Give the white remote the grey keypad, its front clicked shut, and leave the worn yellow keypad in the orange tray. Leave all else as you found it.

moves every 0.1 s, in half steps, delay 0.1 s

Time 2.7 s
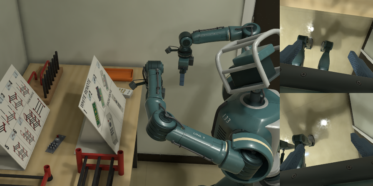C534 R558785699500600500519500598110e632720695 L517765602500600500518500598110e522721528

hold
R500498500 L500498500
R500490500e500490500 L500490500e500490500
R500478500e500478500 L500478500e500478500
R500468500e500466500 L500468500e500466500
R500460500e500460500 L500460500e500460500
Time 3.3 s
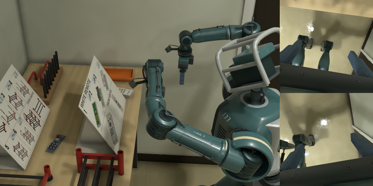C534 R558782699500600500519500598110e632718695 L517763602500600500518500598110e522718528

R500450500e500456500 L500450500e500454500
R500444500e500454498 L500444500e502452500
R500452500e500456500 L500452500e502456500
R500456500e500458500 L500456500e500458500
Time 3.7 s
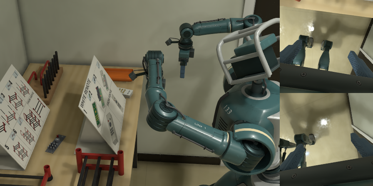C534 R558770699500600500519500598110e633706695 L517751602500600500518500598110e522707528

R500460500e500458500 L500458500e500458500
R500460500e500458500 L500460500e500458500
R500460500e500460500 L500460500e500458500
R500460500e500460500 L500462500e500460500
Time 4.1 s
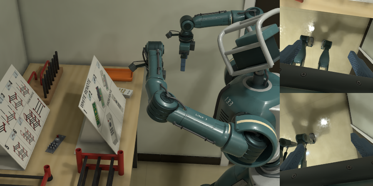C534 R558763699500600500519500598110e633699695 L517743602500600500518500598110e522700528

R500462500e500460500 L500462500e500460500
R500460500e500458500 L500460500e500460500
R500460500e500460500 L500460500e500460500
R500460500e500460500 L500460500e500460500
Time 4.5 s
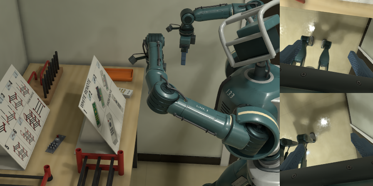C534 R558753699500600500519500598110e633688695 L517734602500600500518500598110e522689528

R500460500e500460500 L500460500e500460500
R500458500e500460500 L500458500e500460500
R500462500e500462500 L500462500e500462500
R500464500e500462500 L500464500e500462500
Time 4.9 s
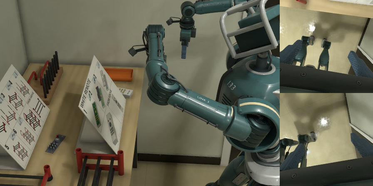C534 R558744699500600500519500598110e633680695 L517725602500600500518500598110e522681528

R500464500e500462500 L500464500e500462500
R500462500e500462500 L500462500e500462500
R500462500e500462500 L500462500e500462500
R500464500e500462500 L500462500e500462500
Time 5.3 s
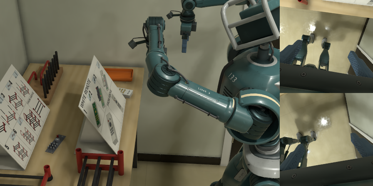C534 R558738699500600500519500598110e633674695 L517718602500600500518500598110e522675528

R500464500e500462502 L500464500e498462500
R500470500e500462502 L500470500e496464499
R500480500e500470502 L500480500e498474500
R500490500 L500492500
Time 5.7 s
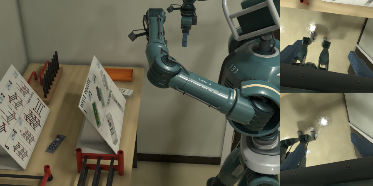C534 R558730699500600500519500598110e633666695 L517711602500600500518500598110e522667528

hold
hold
hold
hold
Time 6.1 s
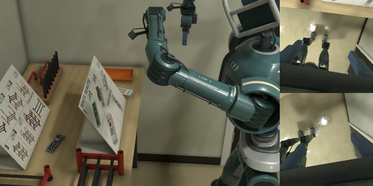C534 R558729699500600500519500598110e632664695 L517710602500600500518500598110e522665528

R492514472489498504500 L494514480501496496460
R484528439480498506500 L486532458500492492460
R477540415474498509500 L478548438500488490460
R473544404469496510500 L476554428501484488460
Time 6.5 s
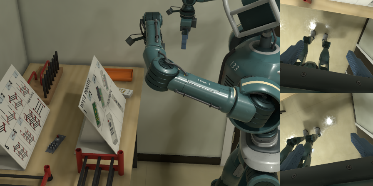C534 R555734688496599488517512598110e632669697 L515716594505600500513499599092e519670520

R472546400469496510500 L477558424501484488460
R472546398471498510500 L475560423499484487460e493534425
R472546400474500509500 L475558423499484487460e499532428
R472546400478502508500 L475558423501484486460e503536429
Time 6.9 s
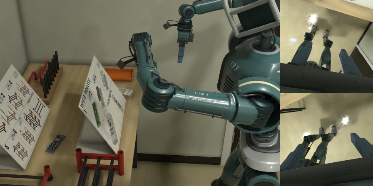C534 R549744667490594467514534593110e627681701 L510728578514599501501499600056e517677504

R472544402482502506500 L475560425501484486460
R473542404487504505500 L475562425501484486460
R473542404 L476562428499486487462
R476540403500504500460 L476564428498488489500
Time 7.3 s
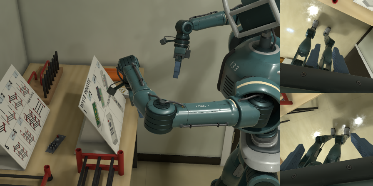C534 R544752649486590459515543589110e622699702 L505740564522597504490498600025e518684493

R474536402508506500460 L476566430500488492500
R475534405515504497460 L478566432502488492500
R478530403523502497462 L481556443500490492500e513522468
R480528402529500496500 L486540460499494494500
